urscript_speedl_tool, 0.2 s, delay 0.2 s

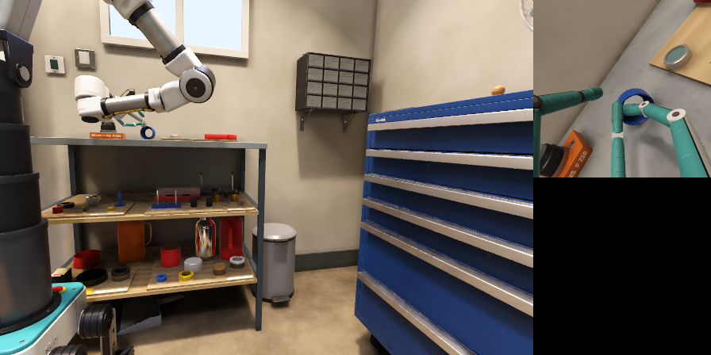R -530 -71 1166, 15 28 95, 20 93 -31, 20, tips 0 -35 199, -4 6 199, -2 -6 197. Base. Camera 849, 0 13 99, 100 -3 0

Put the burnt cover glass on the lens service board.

speedl(in_tool([0.000, 0.000, 0.000, 0.00, 0.00, 0.00]), a=5)
rq_move(228)
set_thumb([0.000, 0.000, 0.000])
set_index([0.000, 0.000, 0.000])
set_middle([0.000, 0.000, 0.000])
set_base([0.000, 0.000, 0.00])
